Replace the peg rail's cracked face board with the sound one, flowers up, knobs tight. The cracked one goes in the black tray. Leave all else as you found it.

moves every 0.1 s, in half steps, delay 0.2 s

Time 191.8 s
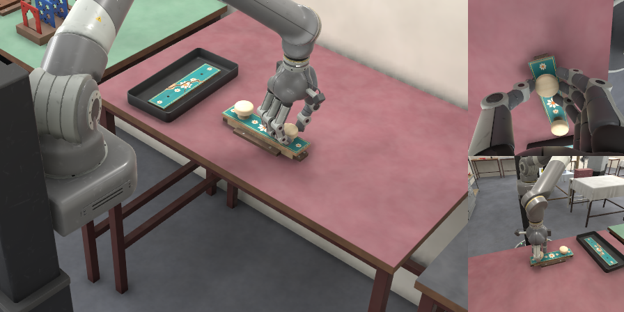C538 R540776627500600500410500457043t500468676i530526677m500534678r470526677e454659617

R500500498500568500500m500490498
R500500500500536500500
R500500500500510500500t500507498i500499500
Rr500499500
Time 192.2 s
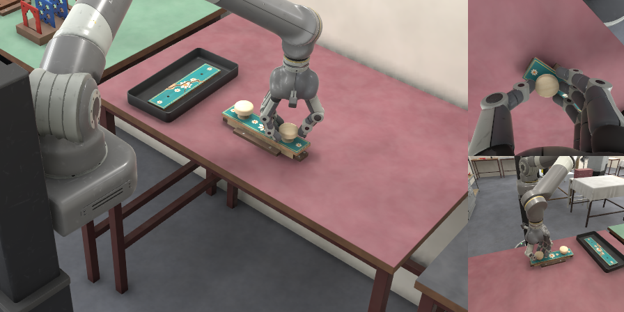C538 R540776627500600500402500517043t500468676i530526677m500534678r470526677e450668621

Rm500489498
Rt500505499m500492499
R500500500500498500500t500502500m500497500r500501500
R498500502500494500500t500499500i500501500m500501500
R498500502500488500500t500498500i500503500m500502500r500503500
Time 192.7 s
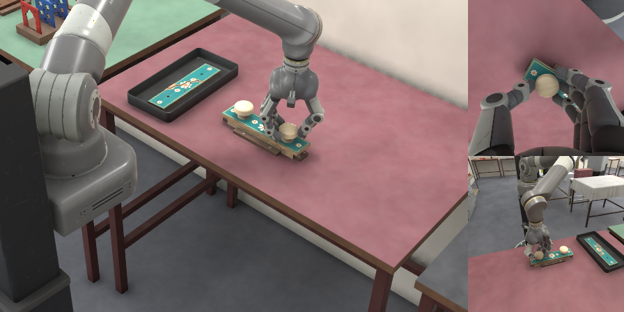C538 R540776627500600500402499519043t500468676i530525677m500534679r470525677e450668621

R496500501500478500500t500497500i500505500m500503500r500504500
R498500500498458500500t500496500i500506500m500504500r500505500
R498500498500438500500t500493500i500510501m500504500r500509501
R500500498500414500500t500493500m500501500r500508501
